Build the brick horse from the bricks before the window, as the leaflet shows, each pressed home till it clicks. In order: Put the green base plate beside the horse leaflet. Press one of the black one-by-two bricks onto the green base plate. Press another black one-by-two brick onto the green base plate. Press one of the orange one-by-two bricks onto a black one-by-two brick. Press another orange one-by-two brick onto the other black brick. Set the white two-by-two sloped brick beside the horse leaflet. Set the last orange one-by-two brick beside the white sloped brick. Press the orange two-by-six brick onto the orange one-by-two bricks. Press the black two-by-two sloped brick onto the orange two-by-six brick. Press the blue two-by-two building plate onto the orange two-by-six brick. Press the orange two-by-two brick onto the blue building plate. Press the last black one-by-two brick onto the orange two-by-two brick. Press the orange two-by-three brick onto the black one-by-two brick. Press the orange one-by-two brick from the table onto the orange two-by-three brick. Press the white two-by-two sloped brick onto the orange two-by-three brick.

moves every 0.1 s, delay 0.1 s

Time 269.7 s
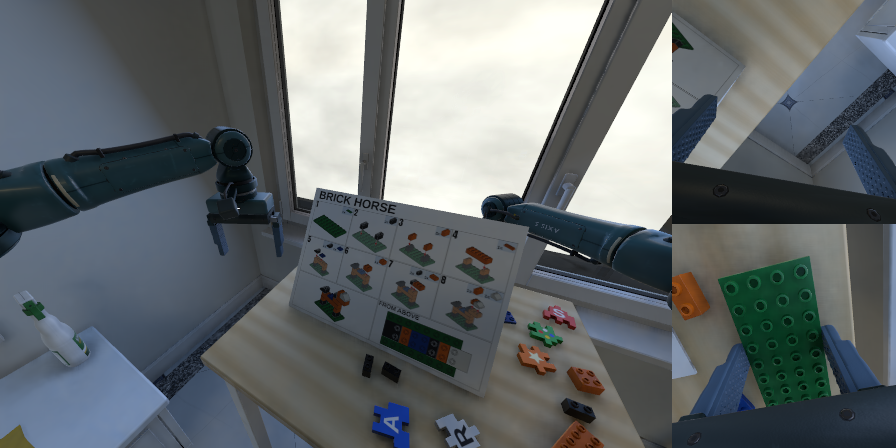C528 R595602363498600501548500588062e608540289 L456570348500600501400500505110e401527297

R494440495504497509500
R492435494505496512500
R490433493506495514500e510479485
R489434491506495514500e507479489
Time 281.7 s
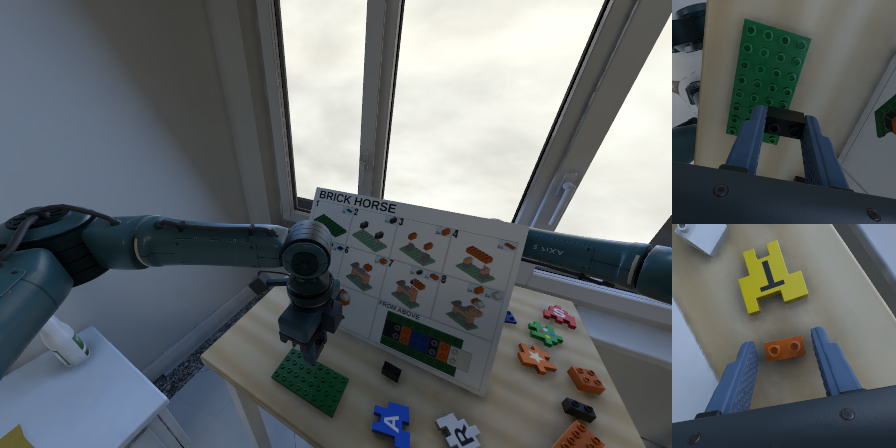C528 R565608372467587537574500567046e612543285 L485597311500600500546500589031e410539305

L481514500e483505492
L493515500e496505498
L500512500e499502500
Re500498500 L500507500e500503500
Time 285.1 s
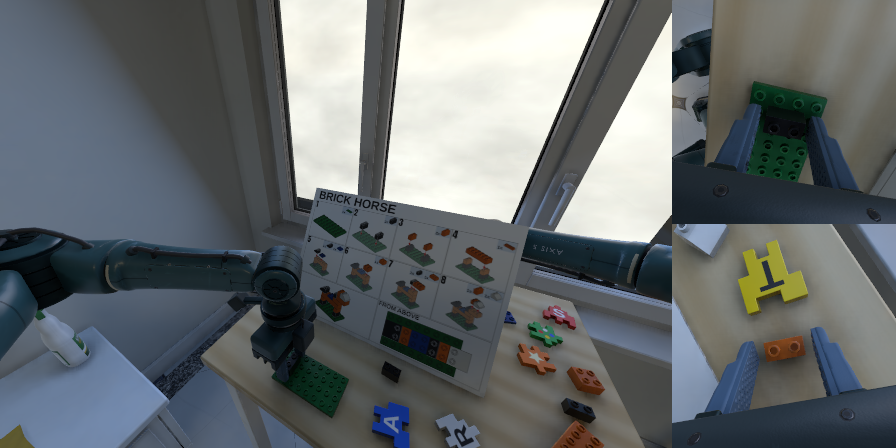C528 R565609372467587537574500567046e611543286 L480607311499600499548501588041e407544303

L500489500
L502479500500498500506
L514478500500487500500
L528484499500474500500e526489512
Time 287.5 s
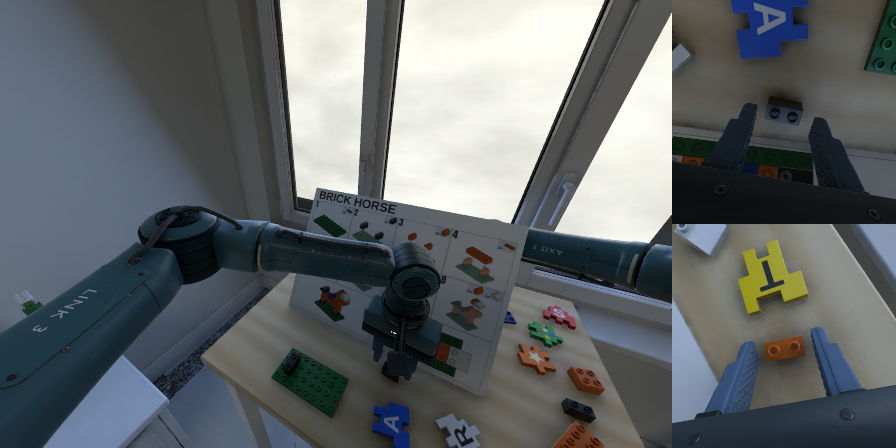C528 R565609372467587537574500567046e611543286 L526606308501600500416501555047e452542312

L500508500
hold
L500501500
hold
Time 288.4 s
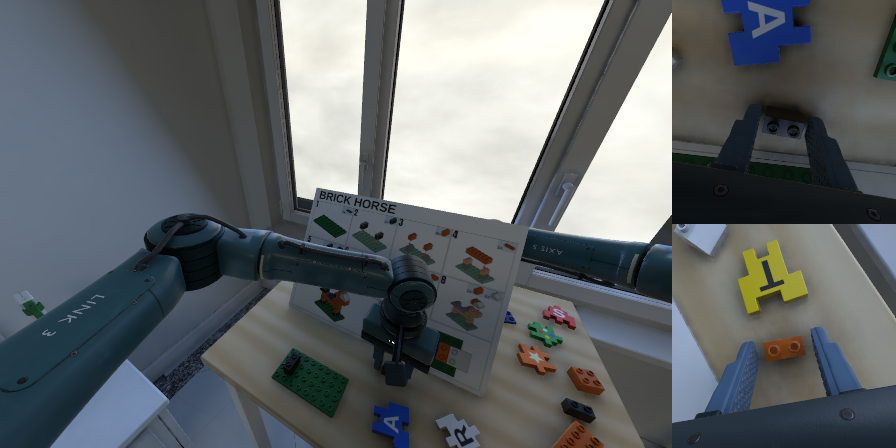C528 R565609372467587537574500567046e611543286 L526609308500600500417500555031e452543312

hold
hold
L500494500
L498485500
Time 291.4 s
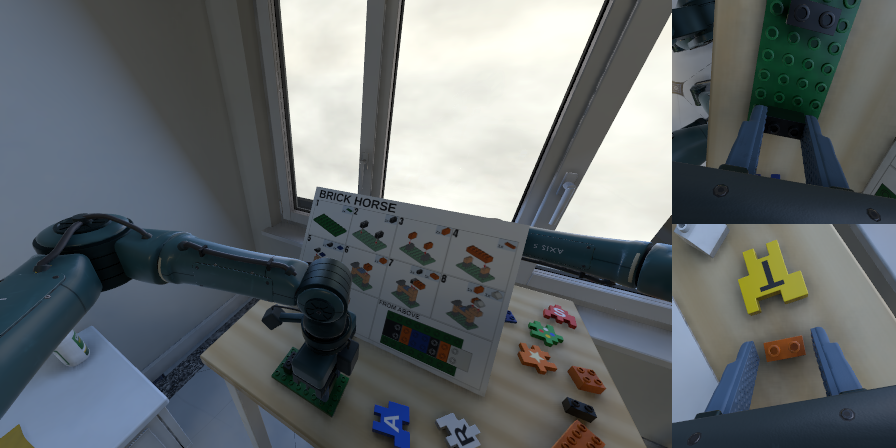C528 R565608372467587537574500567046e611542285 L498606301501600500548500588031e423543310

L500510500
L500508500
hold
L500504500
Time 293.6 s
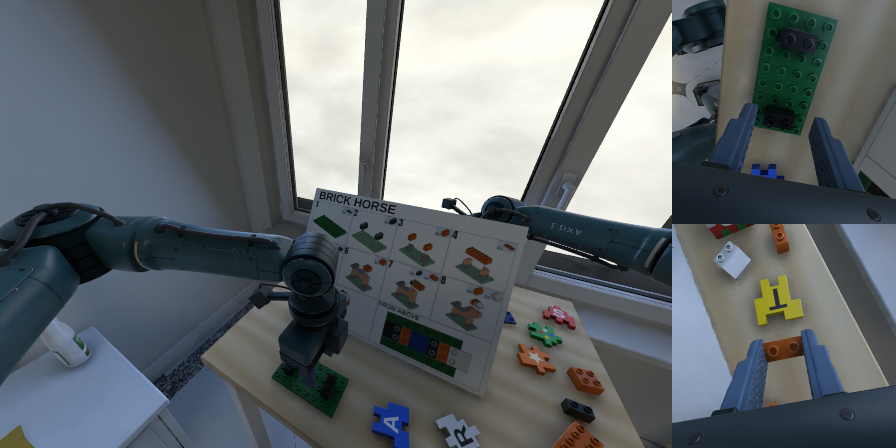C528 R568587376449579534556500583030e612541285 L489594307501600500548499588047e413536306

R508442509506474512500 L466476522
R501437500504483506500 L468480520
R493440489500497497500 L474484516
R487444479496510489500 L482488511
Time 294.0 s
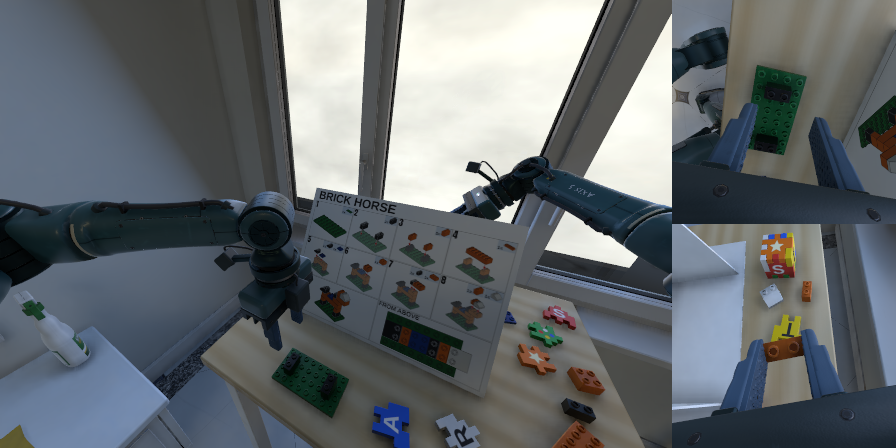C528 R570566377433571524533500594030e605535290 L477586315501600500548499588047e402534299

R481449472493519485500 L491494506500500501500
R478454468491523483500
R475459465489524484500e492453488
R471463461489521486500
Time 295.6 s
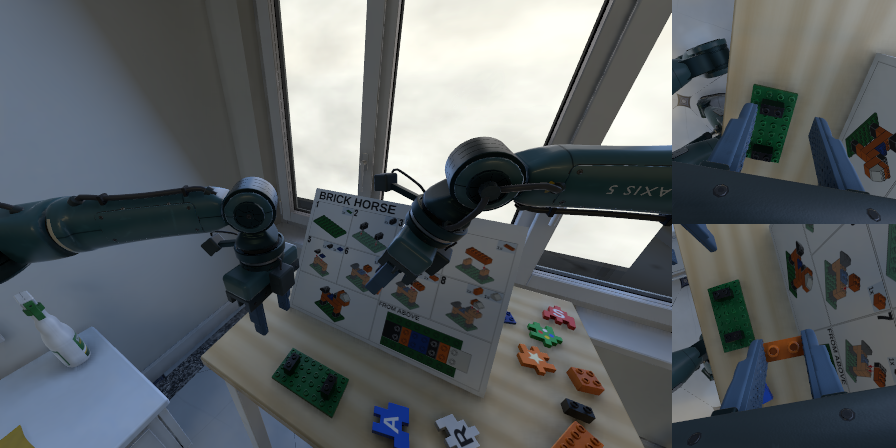C528 R515569316461589525553499585030e606515282 L473583317500600500548500588047e401533299

R467546468501496502500
R470544472500497502500
R474539478500498502500
R480533485500498502500
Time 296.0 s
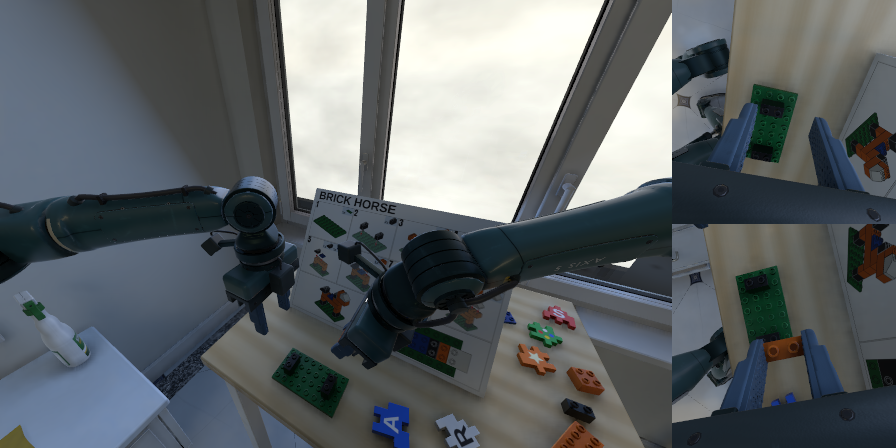C528 R501588304457587524549500587030e594519293 L473583317500600500548500588047e401533299

R490524493e486514512
R498516499e494508505
R500510500
R500505500
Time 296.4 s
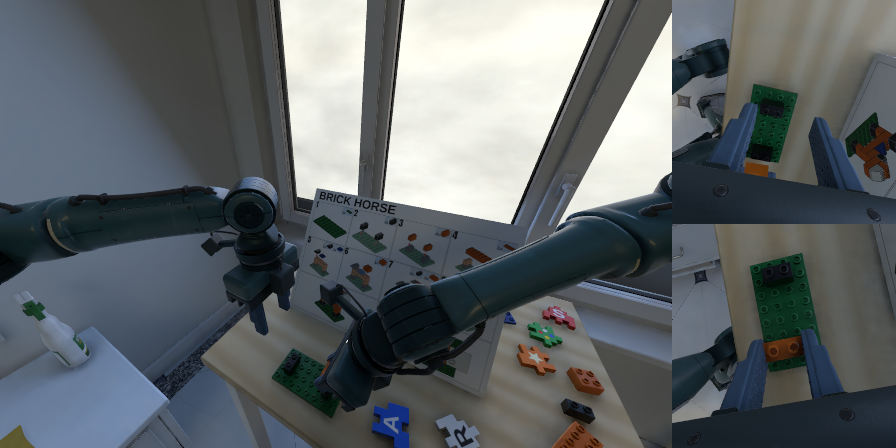C528 R497597302456586524548500588030e591524296 L473583317500600500548500588047e401533299

hold
hold
R501503502
R501506503
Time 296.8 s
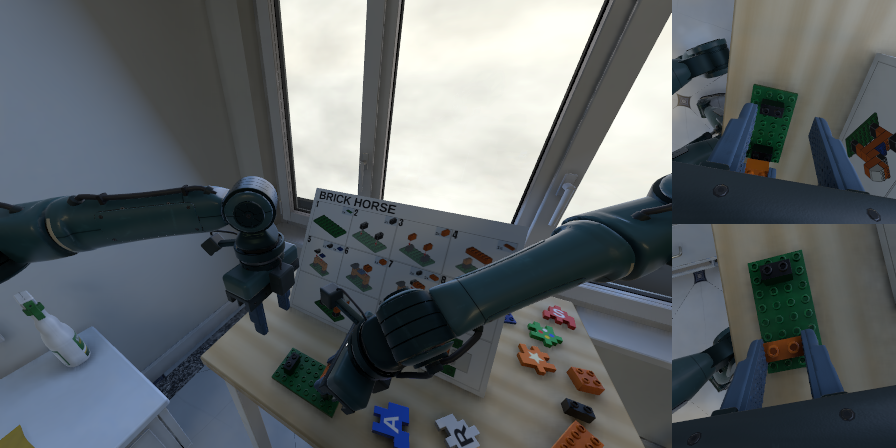C528 R497598302456586524548500588030e591524297 L473583317500600500548500588047e401533299

R501507502
R500505501
hold
R500501500
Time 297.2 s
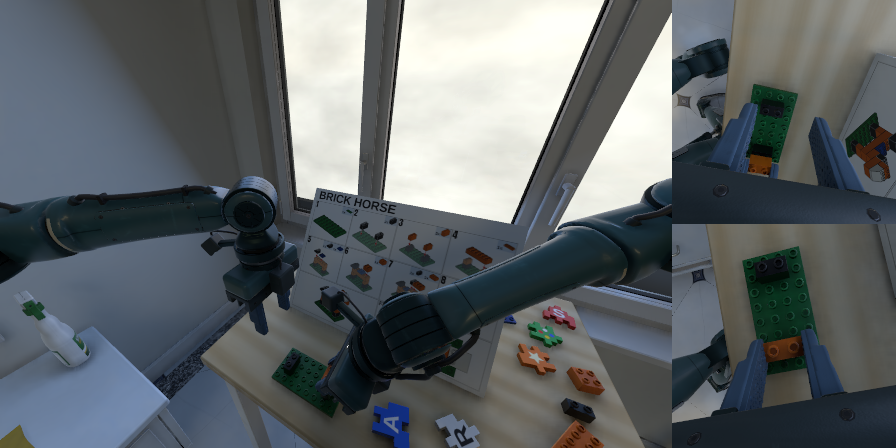C528 R497600302456587524548500588030e591526297 L473583317500600500548500588047e401533299

hold
hold
R500503500
R500506500
R500510500
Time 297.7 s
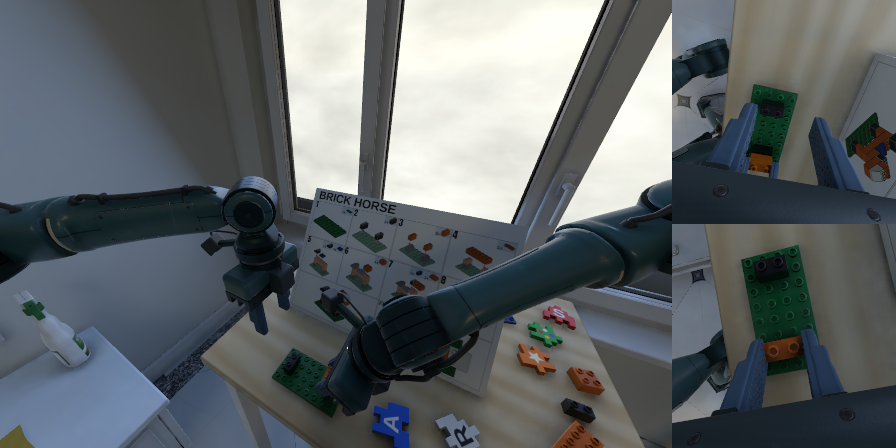C528 R497601303456586524548500588030e591527297 L473583317500600500548500588047e401533299

R500513500
R501514500
R501515500
hold
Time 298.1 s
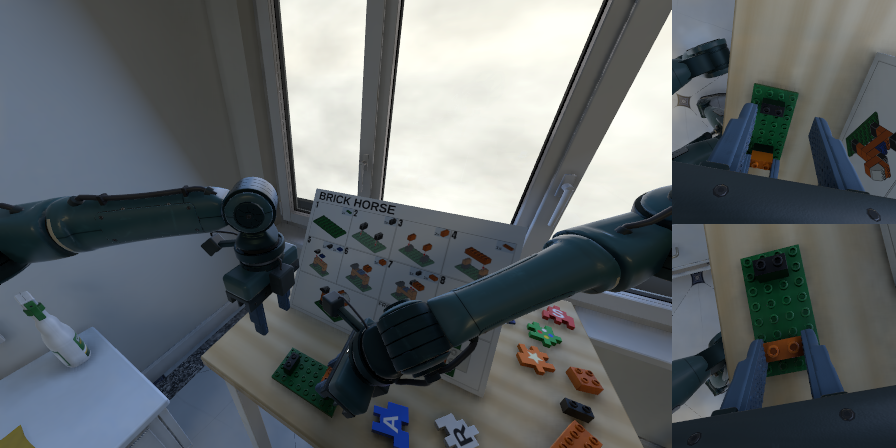C528 R497602303455585525548499588030e591528298 L473583317500600500548500588047e401533299

hold
R501509500
R500503500e496496501
R500502500
L500499500
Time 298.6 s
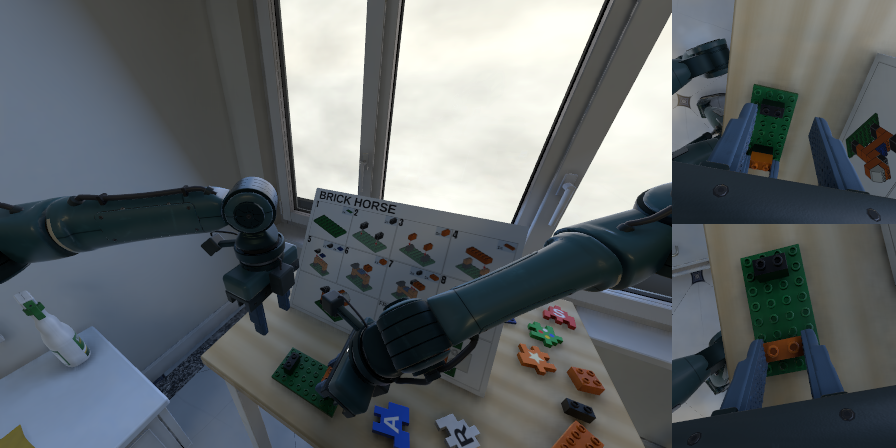C528 R497602303456586524548500588030e590527298 L473583317500600500548500588047e401533299

hold
hold
R500500500500500500500
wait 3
R500500500500500500510
hold
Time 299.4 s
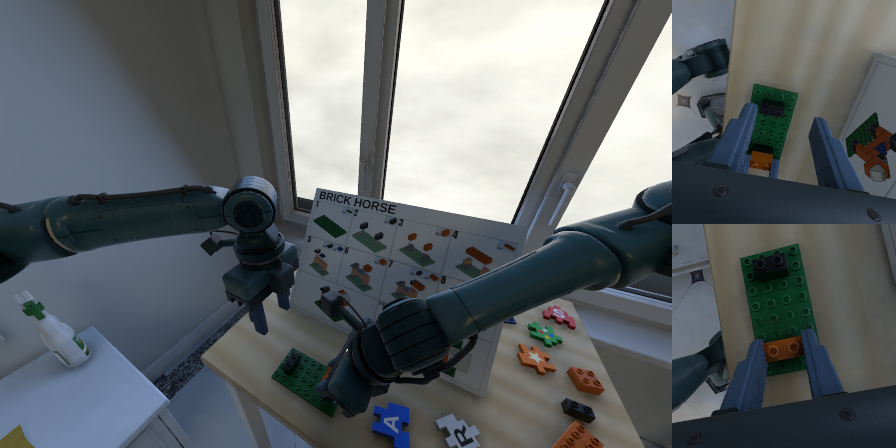C528 R497602303456586524548500588034e590527298 L473583317500600500548500588047e401533299

hold
hold
hold
R500491500
R501481500500500500506
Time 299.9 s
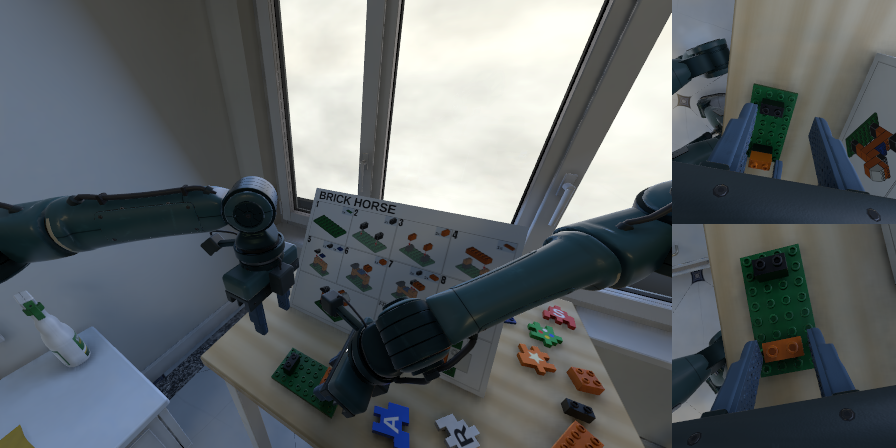C528 R497602302456586524548500588040e591526297 L473583317500600500548500588047e401533299

R509472502499496499500
R518467506499491499500
R528463509500486499500
R535459510500481499500
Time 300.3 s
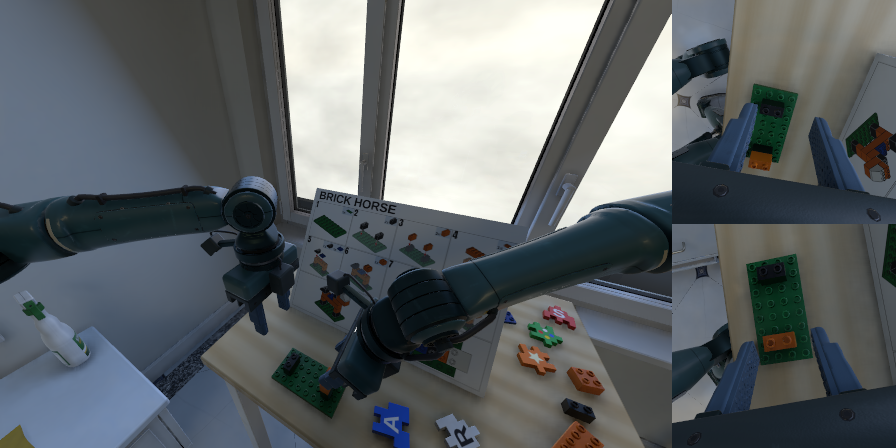C528 R502589304455587520540500592046e601519289 L473583317500600500548500588047e401533299

R542457509499477498500
R547458506499475498500
R552461501499472496500
R557464495500469494500
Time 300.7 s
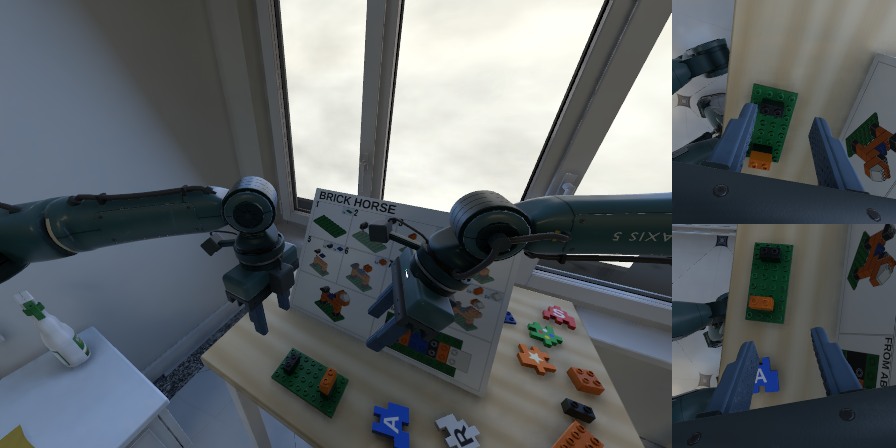C528 R521572307453588504508500600046e617522274 L473583317500600500548500588047e401533298

R560469489501468493500
R563474485501468492500e517502474
R565480487502471492500
R566484493503474492500
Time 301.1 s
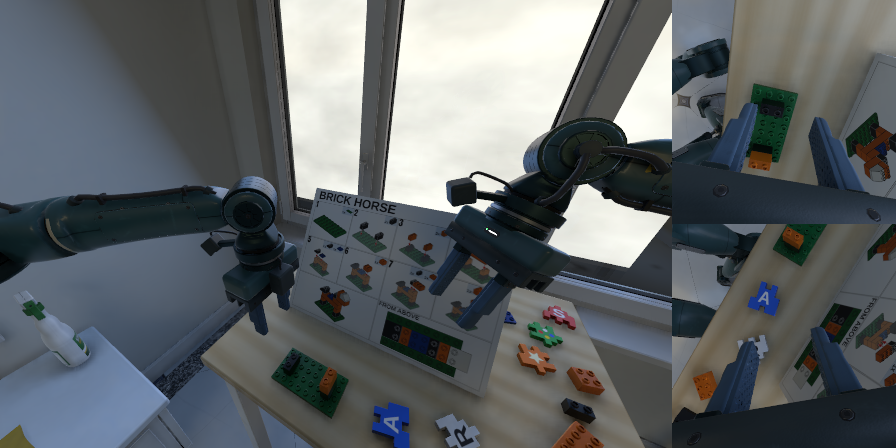C528 R546559301464592487463499593046e625524263 L473583317500600500548500588047e401533299

R568488503503479493500
R568491512502485494500
R565496521501492495500e505505491
R564501527501497496500e503503494
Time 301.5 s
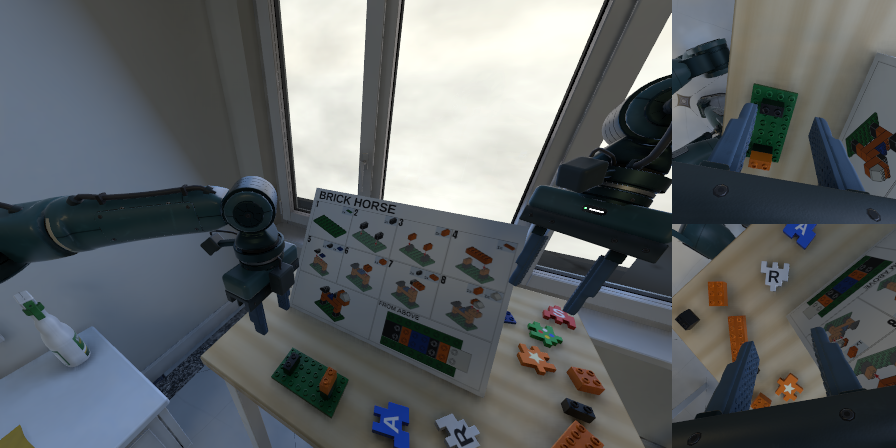C528 R574554303475595482439499580046e629528256 L473583317500600500548500588047e401533299

R562507529e502504497
R562514527
R561524522
R557534516499500499500
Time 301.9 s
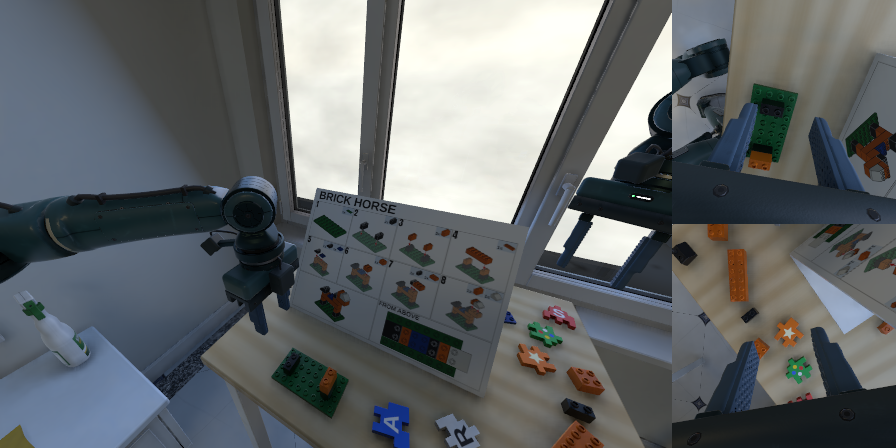C528 R600557314476595483438499579046e630531256 L473583317500600500548500588047e401533299

R551543508498499500500
R546550502497498501500
R539550497497498502500
R534547496497498502500
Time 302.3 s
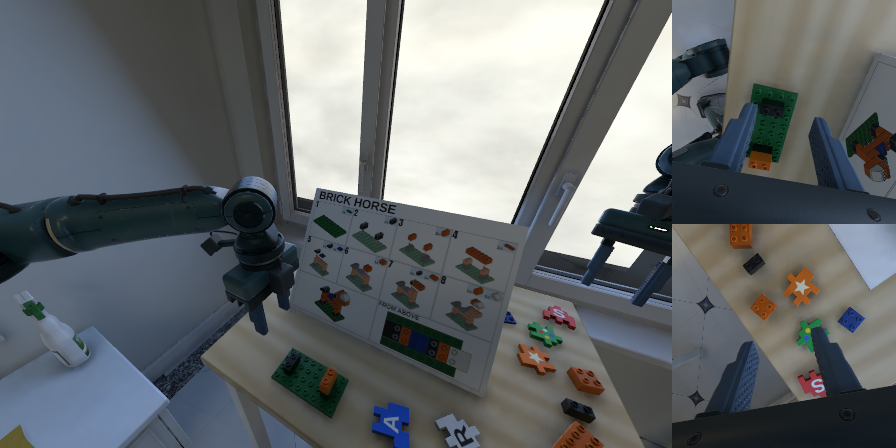C528 R622578316473594479436499577046e631537255 L473583317500600500548500588047e401533299

R526538496498499501500
R520530496499499501500
R513518497e500500500
Re500497500
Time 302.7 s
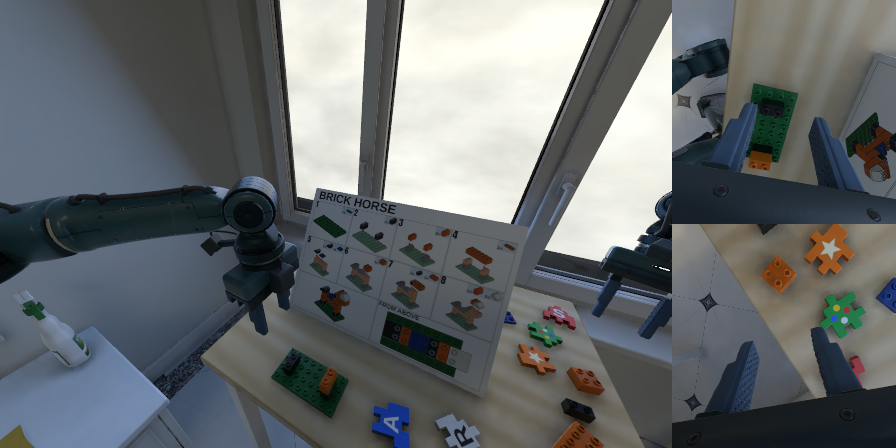C528 R630590314471593476435499576046e631540255 L473583317500600500548500588047e401533299

R500500501500500499500
hold
R500501500
B500500505
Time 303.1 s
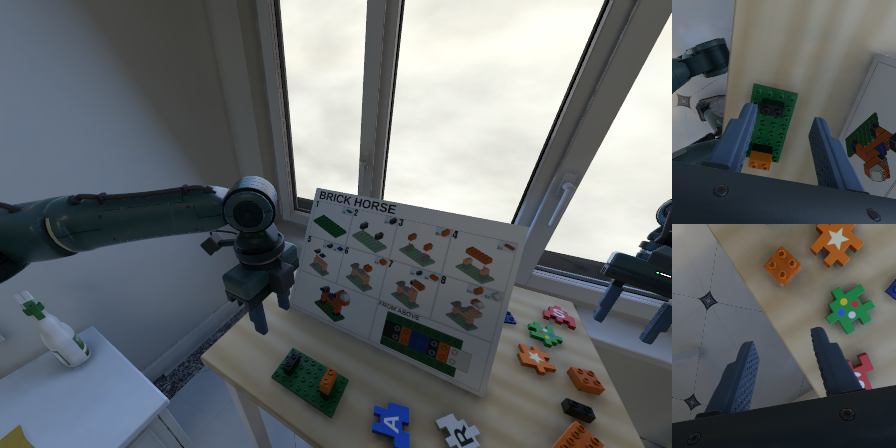C528 R630590315472593476435500576046e631539255 L473583317500600500548500588047e401533299

B499499517
B499498533
B498497548
B498497560
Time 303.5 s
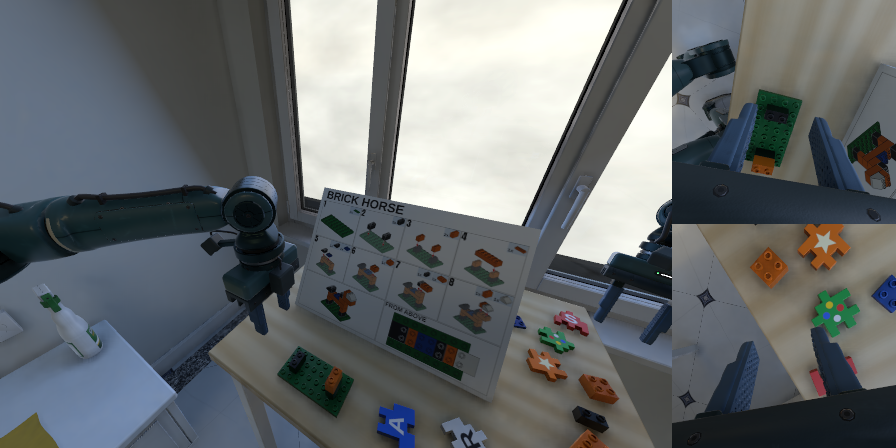C528 R630591315471593476435499576046e630539258 L473583317500600500548500588047e399533296

B497497569
B497496573
B497496573
B497496570
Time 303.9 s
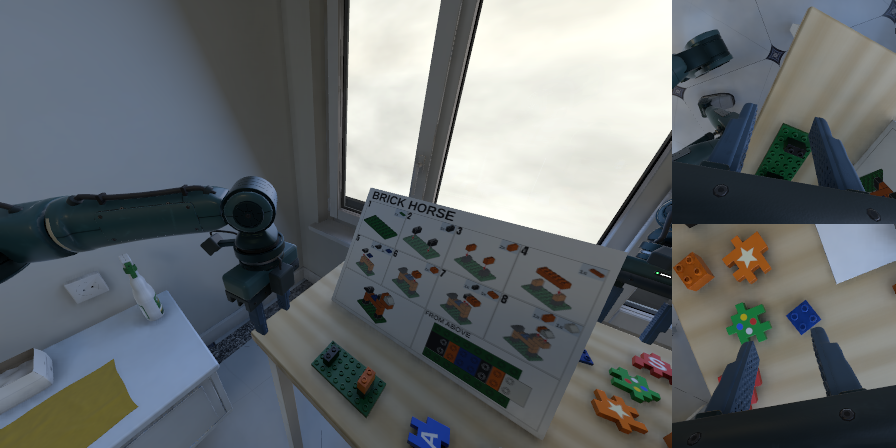C528 R630590315472593476435500576046e630539258 L473583317500600500548500588047e399533296

B497497563
B498497553
B499498539
B499499523
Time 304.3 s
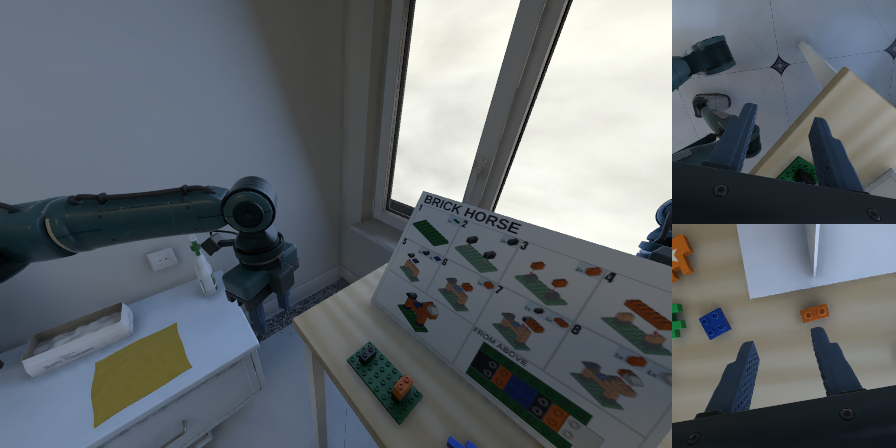C528 R630590315472593476435500576046e631539256 L473583317500600500548500588047e400533297

B500500509
hold
hold
hold
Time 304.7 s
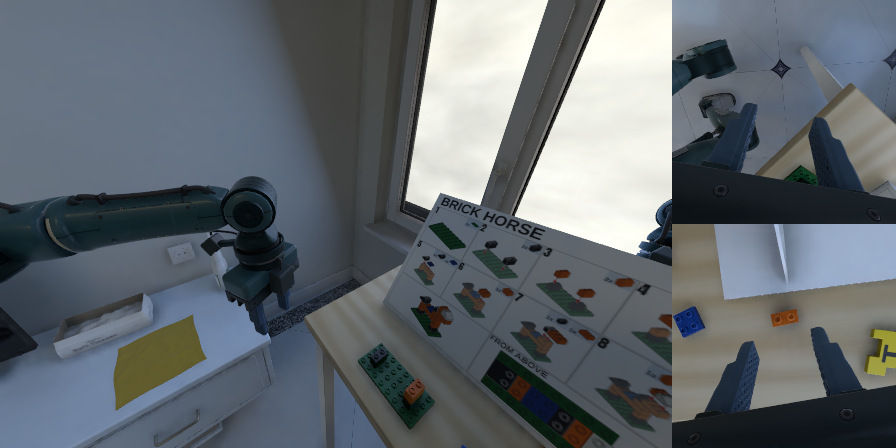C528 R630591314472593476435500576046e631539255 L473583317500600500548500588047e401533299

hold
hold
R501510501
R502519502
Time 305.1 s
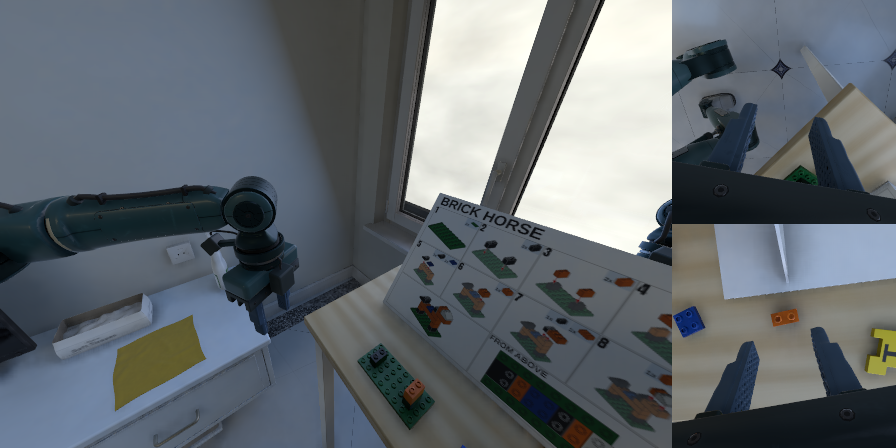C528 R631593315472593476435500576046e631539255 L473583317500600500548500588047e401533299

R500524501
R498522499
R498513498
hold
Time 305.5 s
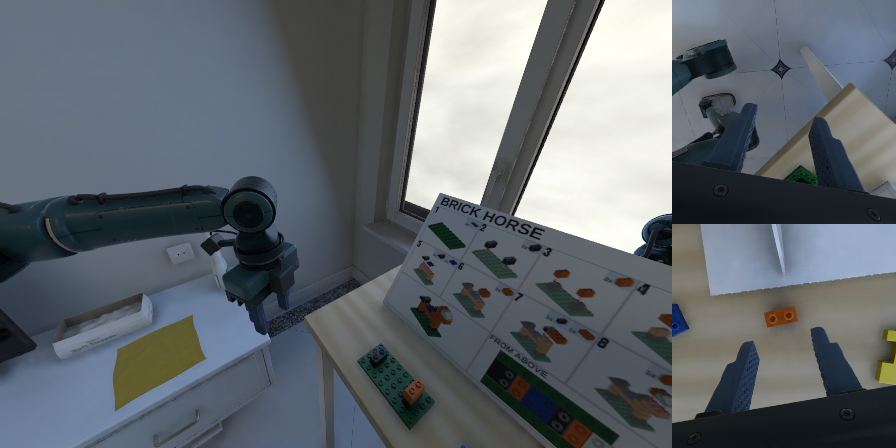C528 R630600315472593476435500576046e631542255 L473583317500600500548500588047e401533299

R500500500500500500500
hold
R499501500
R494507495
R489513490500501500500
R489518490
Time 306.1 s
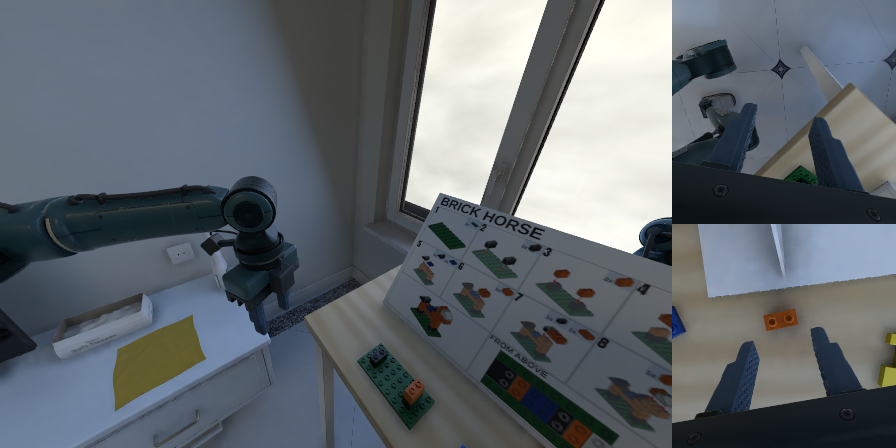C528 R629602313472593476435500576046e632543253 L473583317500600500548500588047e401533298

R492519493
R495514496
R497508498
hold
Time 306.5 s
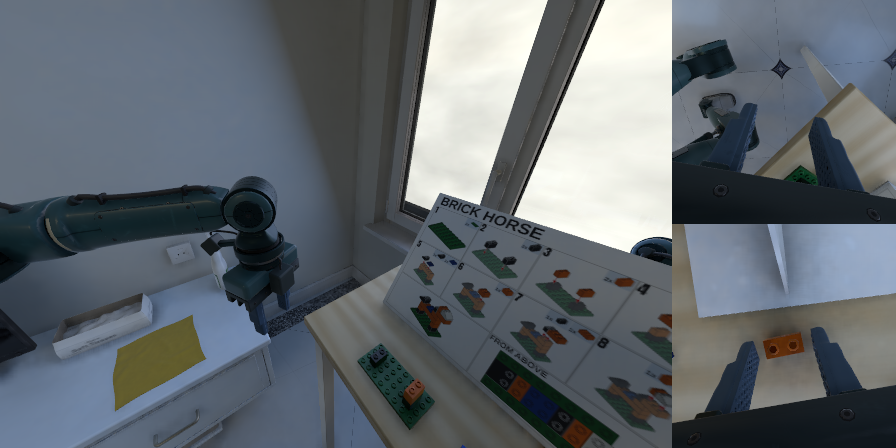C528 R626609311472593476436500577046e632544251 L473583317500600500548500588047e401533299

R500501500
hold
hold
R500500500500500500460
R500500500500500500460
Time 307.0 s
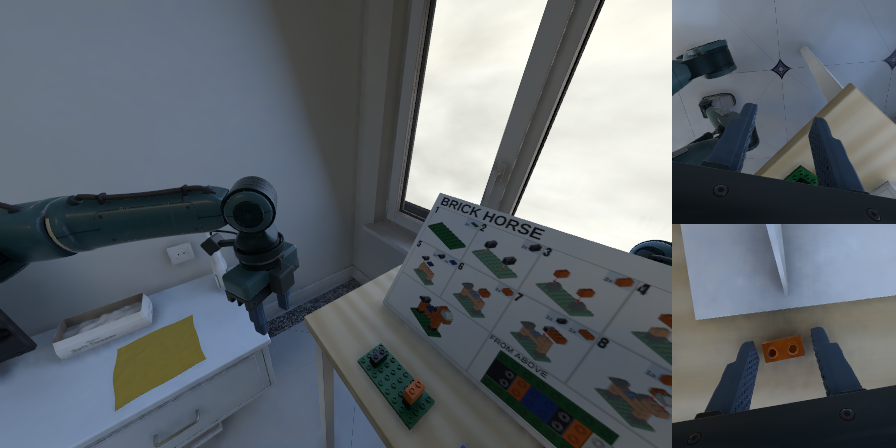C528 R625609311472593476436500577037e632544251 L473583317500600500548500588047e401533299

R500500500500500500460
hold
hold
hold
R500494500
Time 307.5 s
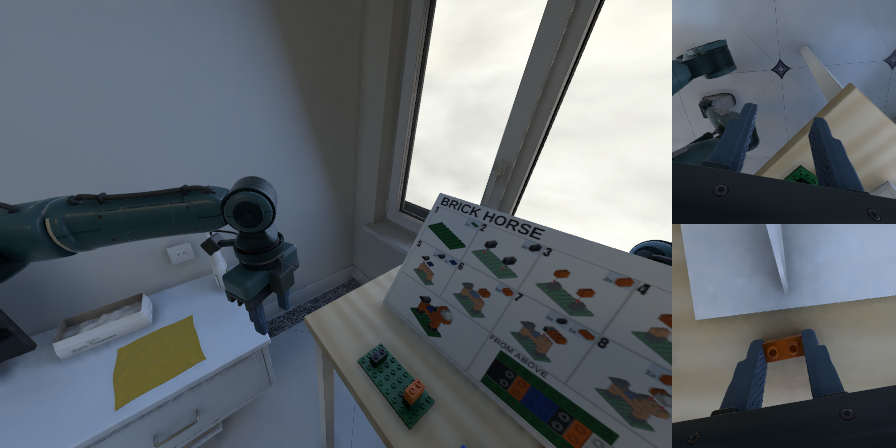C528 R625609311472593476436500577031e632544251 L473583317500600500548500588047e401533299

R500483501
R498471503501500499500
R497461506502500498500
R495453509502500497500
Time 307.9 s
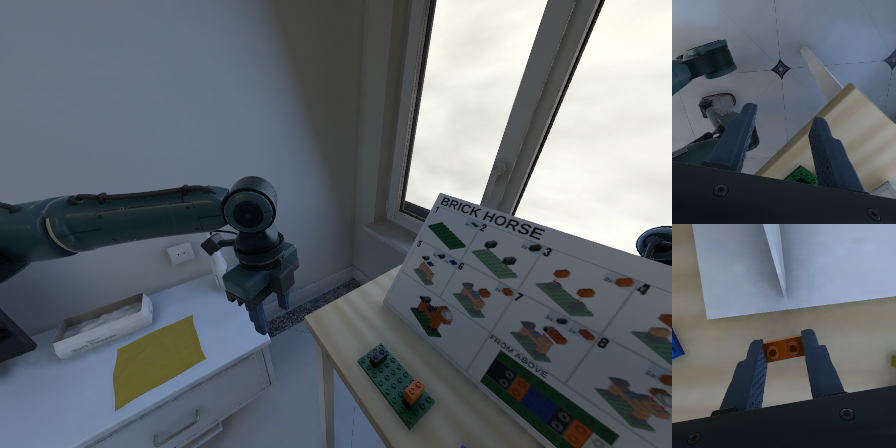C528 R625598312473594478436500577031e633542250 L473583317500600500548500588047e401533299

R494445512503499496500e497484506
R492442514504499495500
R491439516505499494500
R490439517505500494500
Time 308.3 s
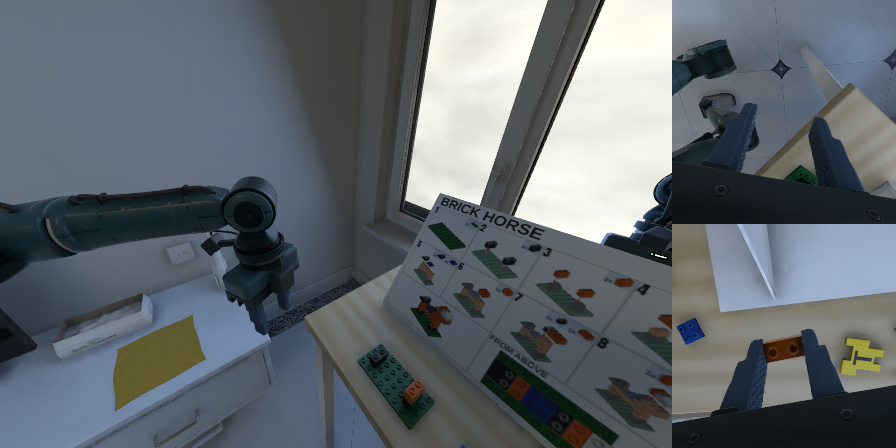C528 R622575317480596483435500576031e631535254 L473583317500600500548500588047e401533299

R490439518505500494500e488473520
R487440517505498494500e485465517
R484440516506497493500e482457513
R477445512506494493500e480457509
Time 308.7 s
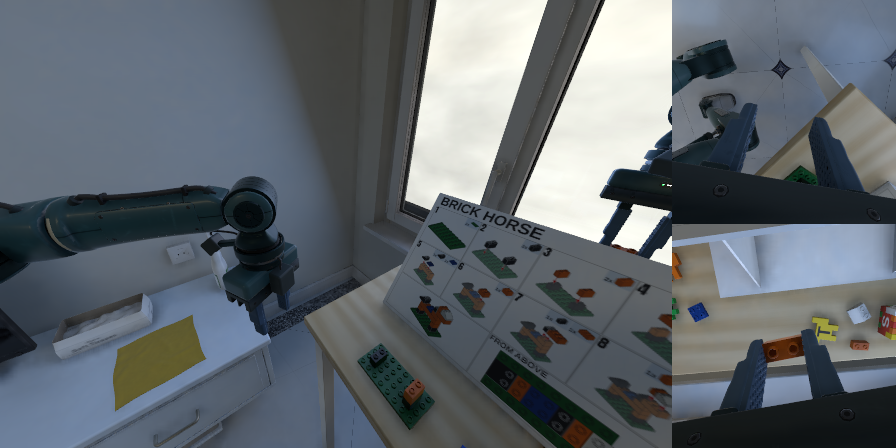C528 R616549325489599490433500574031e625521261 L473583317500600500548500588047e401533299

R468450507506490494500e480461505
R456461500505486495500e482465500
R447476493505482496500e488475496
R443494486503479498500e495488495
